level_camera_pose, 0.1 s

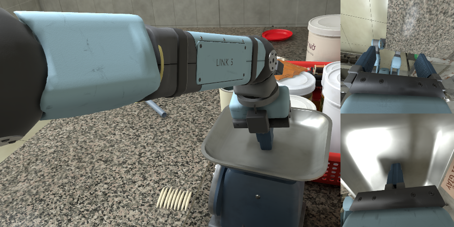R 137 377 496, 19 98 8, 92 -15 -36, 0. L -564 249 762, 0 100 0, 93 0 -36, 94. Camera 601, -6 52 85, 99 12 0
R534594374519598508592485464000 L359562440500600500593500464094

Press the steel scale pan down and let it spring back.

R534587374519598509592485464040
